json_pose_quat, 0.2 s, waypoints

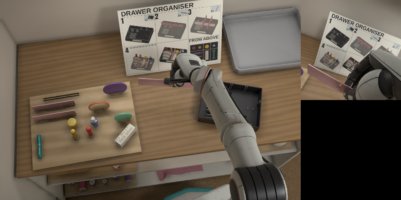R 593 -74 183, 8 23 -97, 92 -40 -2, 0, tips 22 58 175, 29 78 177, 6 77 175, -14 57 94, -31 56 85. Base. Camera 55 246 1391, 38 -15 -91, -39 -92 -1
{"arm": {"position": [0.593, -0.074, 0.183], "rotation": [0.076, -0.830, -0.544, -0.096], "gripper": 0.000, "thumb": [0.022, 0.058, 0.175], "index": [0.029, 0.078, 0.177], "middle": [0.006, 0.077, 0.175], "ring": [-0.014, 0.057, 0.094], "little": [-0.031, 0.056, 0.085]}, "base": [0.000, 0.000, 0.000]}

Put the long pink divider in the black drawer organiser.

{"arm": {"position": [0.565, -0.133, 0.180], "rotation": [0.074, -0.833, -0.541, -0.091], "thumb": [0.022, 0.065, 0.173], "index": [0.029, 0.075, 0.175], "middle": [0.007, 0.076, 0.174], "little": [-0.030, 0.056, 0.084]}, "base": [0.001, -0.001, 0.000]}
